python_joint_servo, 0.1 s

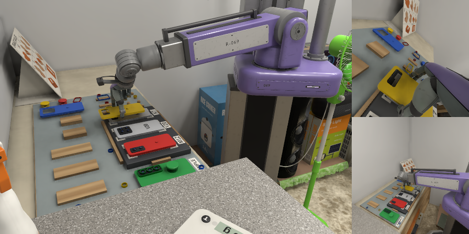R joints 68 81 49 -37 -78 90, 161 -553 72, 1 -1 -100, -87 -50 0, 72, tips 15 5 122, 23 91 122, 6 91 123, -8 28 65, -17 31 56. Torso joints 696. Base. Camera 1094 -257 526, -89 -8 -45, -9 100 0
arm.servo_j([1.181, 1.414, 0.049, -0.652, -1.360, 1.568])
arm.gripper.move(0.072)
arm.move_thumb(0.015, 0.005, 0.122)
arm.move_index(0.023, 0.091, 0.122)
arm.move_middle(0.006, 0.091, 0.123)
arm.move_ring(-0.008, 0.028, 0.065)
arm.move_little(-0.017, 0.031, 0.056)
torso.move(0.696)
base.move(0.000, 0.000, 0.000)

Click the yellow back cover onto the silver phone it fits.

arm.servo_j([1.191, 1.397, 0.026, -0.654, -1.347, 1.568])
arm.gripper.move(0.057)
arm.move_thumb(0.015, 0.019, 0.121)
arm.move_index(0.023, 0.082, 0.123)
arm.move_middle(0.006, 0.083, 0.122)
arm.move_ring(-0.008, 0.028, 0.064)
arm.move_little(-0.017, 0.031, 0.057)
